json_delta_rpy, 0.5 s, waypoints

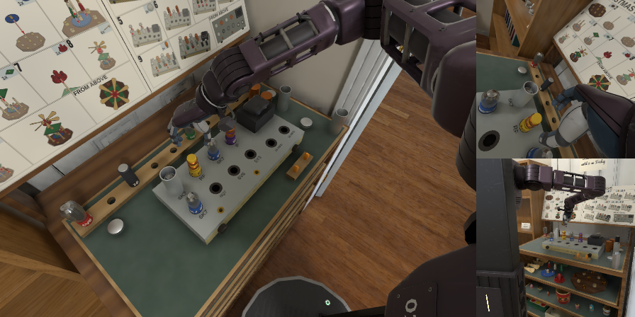R 458 -312 180, 0 2 -100, 97 23 0, 50, tips 13 8 105, 20 71 106, 5 71 106, -8 34 55, -18 33 50. Base. Camera 255 -15 614, 17 -54 -83, -96 -29 -1

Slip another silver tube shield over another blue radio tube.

{"arm": {"position": {"x": -68.3, "y": -141.9, "z": -15.6}, "rotation": {"roll": -0.4, "pitch": 0.2, "yaw": -33.9}, "thumb": {"thumb_x": -0.3, "thumb_y": -0.4, "thumb_z": 0.0}, "index": {"index_x": 0.0, "index_y": -0.1, "index_z": 0.0}, "middle": {"middle_x": -0.1, "middle_y": 0.4, "middle_z": 0.0}, "ring": {"ring_x": -0.1, "ring_y": 0.1, "ring_z": 0.0}, "little": {"little_x": 0.5, "little_y": 0.1, "little_z": -0.6}}, "base": {"forward": -0.1, "left": 0.0, "turn_left": 0.0}}
